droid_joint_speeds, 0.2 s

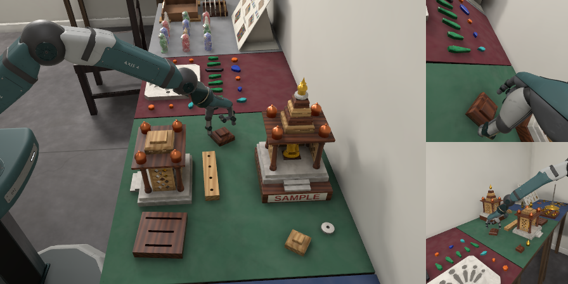R joints -21 48 78 16 -12, 710 257 49, 6 -11 -99, 86 50 0, 53, tips 15 0 124, 15 93 125, 6 43 74. Torso joints 574. Base. Camera 685 -630 766, -1 75 -66, 100 -2 -4

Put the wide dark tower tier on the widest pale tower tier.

[0.00, 0.15, 0.03, -0.17, 0.00, 0.52, 0.001, 0.034, 0.005, 0.000, -0.031, 0.005, 0.000, 0.000, -0.006, 0.000, 0.000, 0.000, 0.00]
